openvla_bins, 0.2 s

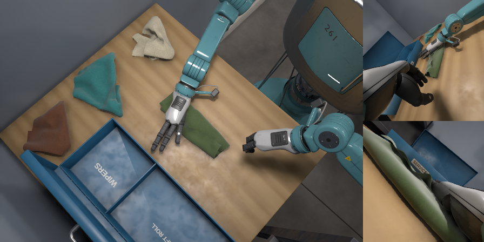R -34 36 995, -23 64 73, -44 60 -67, 30, tips 57 104 74, 27 143 97, 4 154 102. L 217 69 837, -1 30 95, 100 -1 1, 31, tips 15 -24 124, 21 -70 125, 4 -70 125. Base. Camera 1773, 1 -29 -96

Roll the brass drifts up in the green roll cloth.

130 123 121 128 128 128 79 127 128 128 128 128 128 128 128 128 128 128 128 128 128 128 83 128 128 128 128 128 128 128 128 128 128 128 128
